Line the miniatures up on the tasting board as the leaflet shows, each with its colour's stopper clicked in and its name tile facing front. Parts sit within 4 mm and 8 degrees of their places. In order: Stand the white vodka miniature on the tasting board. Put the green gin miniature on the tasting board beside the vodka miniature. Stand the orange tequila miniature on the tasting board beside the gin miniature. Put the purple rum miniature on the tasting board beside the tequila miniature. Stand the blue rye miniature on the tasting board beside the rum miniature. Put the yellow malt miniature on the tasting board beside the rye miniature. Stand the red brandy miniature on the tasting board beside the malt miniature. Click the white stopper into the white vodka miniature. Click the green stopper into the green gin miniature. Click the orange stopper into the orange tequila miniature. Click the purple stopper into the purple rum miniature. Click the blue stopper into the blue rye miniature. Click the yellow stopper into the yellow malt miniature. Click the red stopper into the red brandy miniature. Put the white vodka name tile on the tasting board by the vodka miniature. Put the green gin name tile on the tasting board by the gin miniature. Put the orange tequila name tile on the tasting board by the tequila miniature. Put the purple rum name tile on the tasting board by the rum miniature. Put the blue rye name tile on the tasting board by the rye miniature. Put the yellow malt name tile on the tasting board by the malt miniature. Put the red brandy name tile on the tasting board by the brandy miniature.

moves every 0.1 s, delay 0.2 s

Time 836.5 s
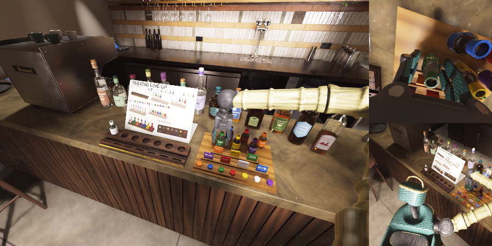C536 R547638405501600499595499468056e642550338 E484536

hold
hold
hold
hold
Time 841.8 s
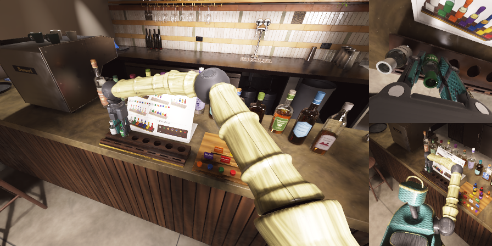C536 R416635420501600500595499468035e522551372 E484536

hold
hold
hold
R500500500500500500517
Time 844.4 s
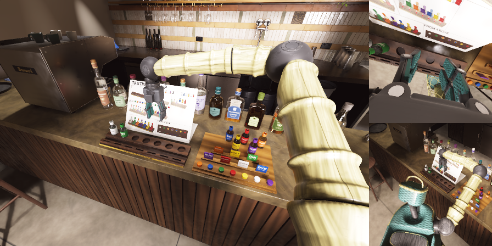C536 R471607415500600500595500469056e582531366 E484536

R556504494
R555505495
R555504495
R555503494
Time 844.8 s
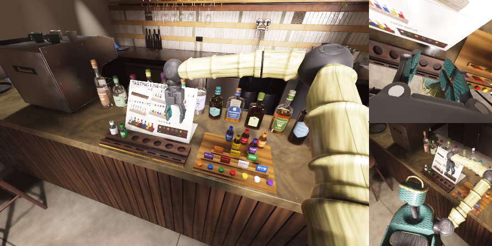C536 R495609413500600500595500469056e604533359 E484536

R555503494
R555504494500501499500
R555504495
R555504494
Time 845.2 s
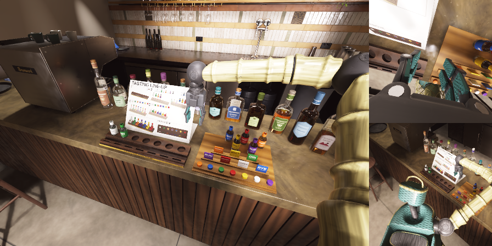C536 R521611410500600500595500468056e624536349 E484536

R555503494
R555503494
R555503495
R554503495
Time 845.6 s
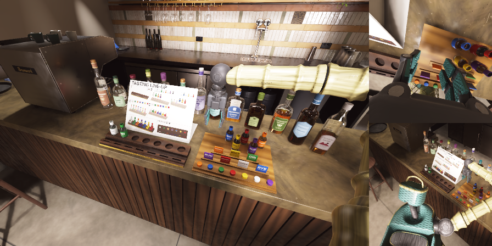C536 R545612408500600499595500468056e641543336 E484536

R554504494
R555503494
R555502495e528525469
R554503495
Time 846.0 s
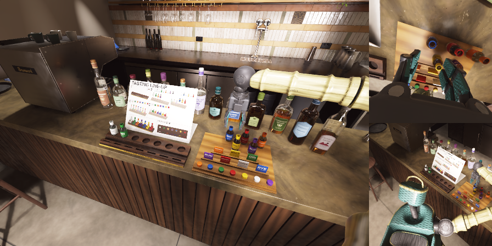C536 R566614406500600499595500468056e656551322 E484536

R553504495
R548502495
R541502496
R530506497
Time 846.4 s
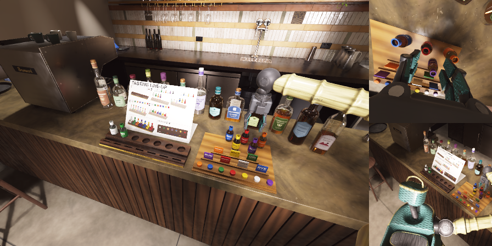C536 R591615404500600499595500468056e666562309 E484536

R519510498
R508510499
R502508500
R498503500500500499500
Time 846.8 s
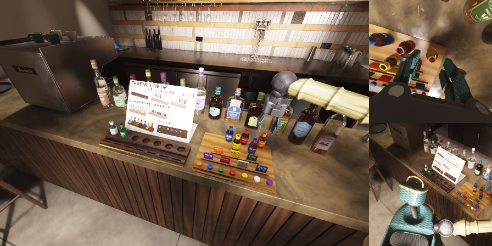C536 R601619403500600499595499468056e669566304 E484536

R498500500
hold
hold
hold
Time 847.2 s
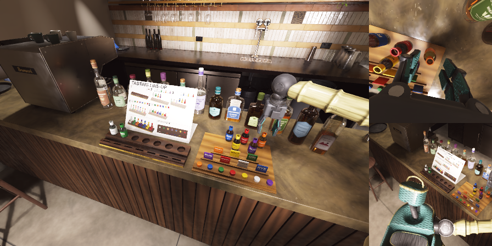C536 R601620403501600499595499468056e669566304 E484536

hold
R498499499
R498498499
hold
hold
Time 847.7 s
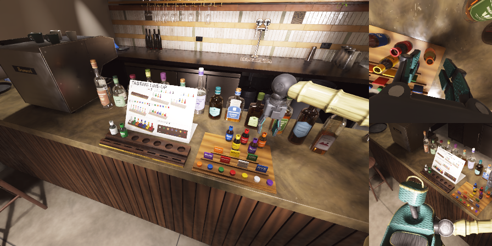C536 R600620403501600499595499468056e669566304 E484536

hold
R499507500
R499515500
R499525500
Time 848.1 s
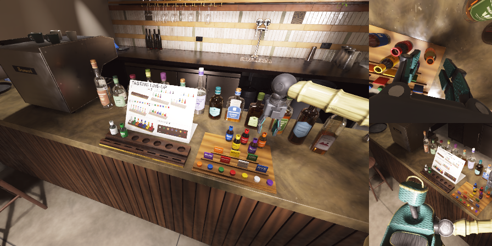C536 R600622403501600499595499468056e669566304 E484536

R499531500
R499530500
R499523500
R499515499
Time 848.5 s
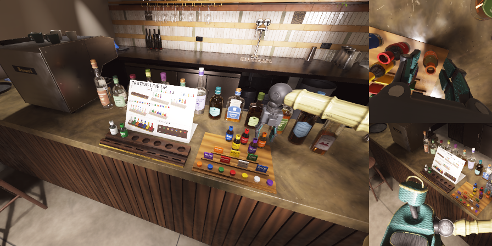C536 R600633403501600499595498468057e668568305 E484536

R500509499
hold
hold
R499499500500500500468
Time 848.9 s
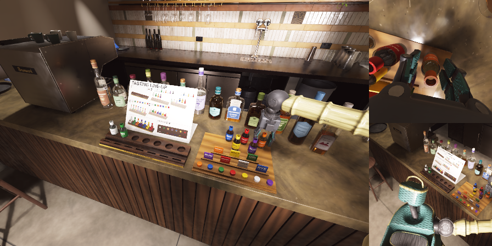C536 R600638403501600499595499468057e669568305 E484536

hold
hold
hold
hold
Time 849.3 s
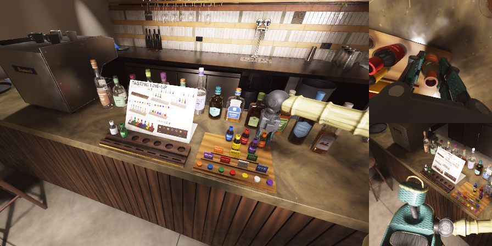C536 R600638403501600499595499468035e669568305 E484536

hold
R499490499
R498478499
R494462500
R488451500
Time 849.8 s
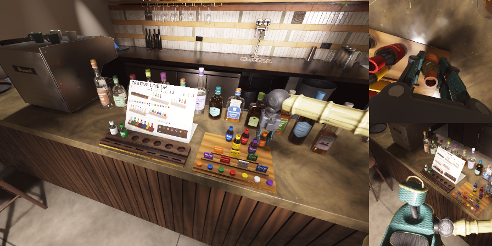C536 R600634403501600499595499468035e669568305 E484536

R476449501
R465454502
R454466503e483477525
R446478503
